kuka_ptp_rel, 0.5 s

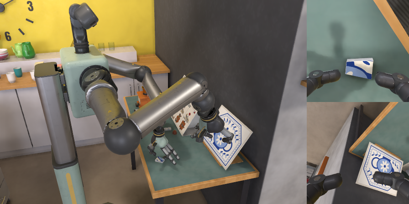R joints 115 97 -98 117 -78 3 -8, 466 -482 342, 45 14 -88, -47 88 -10, 41, tips 0 -30 130, 23 100 132, 0 28 131, -23 102 129. L joints 71 -10 -108 81 -71 -16 129, 367 -131 32, 0 -2 -100, -60 80 -2, 46, tips 0 33 129, 23 -103 129, 0 -31 130, -23 -102 129. Torso joints 831. Base. Camera -64 -1133 903, 33 83 -44, 92 -38 -3

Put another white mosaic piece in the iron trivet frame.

R: GRIP(40.8)
L: PTP_REL {A1 -2.12, A2 -0.22, A3 -1.74, A4 -2.79, A5 2.38, A6 -0.90, A7 -2.45}
L: GRIP(46.1)
